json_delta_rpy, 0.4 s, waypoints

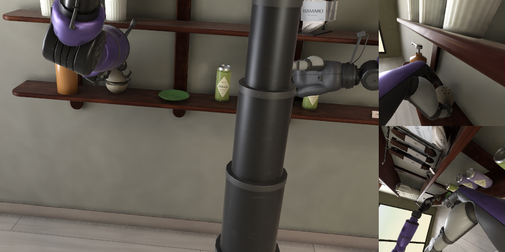R 356 -365 221, 23 97 8, 92 -20 -33, 168, tips 26 -18 216, 37 182 218, 7 183 219, -22 184 213, -49 181 180. L 931 -42 82, 39 -62 -68, -85 -53 0, 52, tips 26 -28 218, 25 -134 219, 11 -77 112, -17 -72 100, -38 -72 90. Camera -628 658 592, 75 -53 -40, -55 -83 5

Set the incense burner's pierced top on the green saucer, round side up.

{"right": {"position": {"x": 0.0, "y": 0.1, "z": -0.3}}, "left": {"position": {"x": -0.1, "y": -0.1, "z": 6.6}, "rotation": {"roll": 0.0, "pitch": 0.0, "yaw": -0.2}, "grip": 0.22, "thumb": {"thumb_x": 3.0, "thumb_y": -28.1, "thumb_z": -5.0}, "index": {"index_x": 3.7, "index_y": 27.9, "index_z": -4.8}, "middle": {"middle_x": 0.1, "middle_y": -1.4, "middle_z": -1.8}, "ring": {"ring_x": -0.9, "ring_y": -3.5, "ring_z": -1.4}, "little": {"little_x": 0.7, "little_y": 0.0, "little_z": -0.4}}}
